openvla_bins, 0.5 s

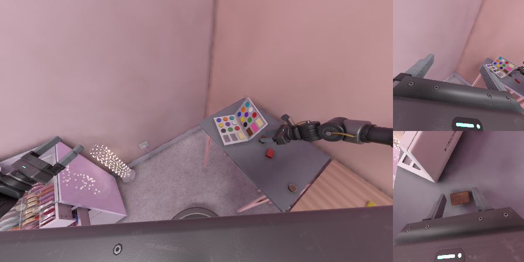R 392 29 743, -48 14 87, 66 -60 46, 62. L -454 46 459, 36 -70 62, 93 23 -28, 110. Camera 648, 0 -61 -79

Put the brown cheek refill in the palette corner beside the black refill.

127 135 137 128 136 139 144 128 128 128 128 128 128 255
